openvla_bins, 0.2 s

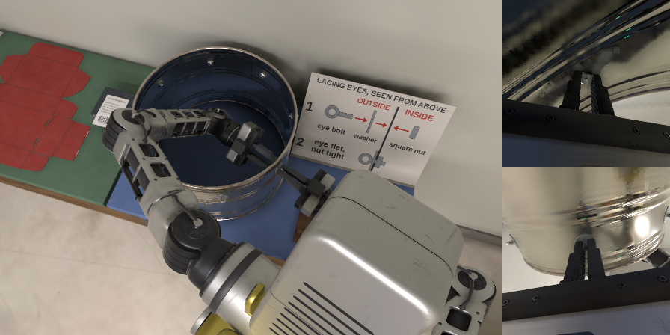R 84 10 995, -79 -56 23, -61 74 -28, 6. L 59 -8 1003, 79 57 -24, 45 -79 -41, 16. Base. Camera 1117, 1 -41 -91

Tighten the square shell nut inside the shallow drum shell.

128 128 128 55 78 148 0 128 128 128 175 162 114 0 128 128 128
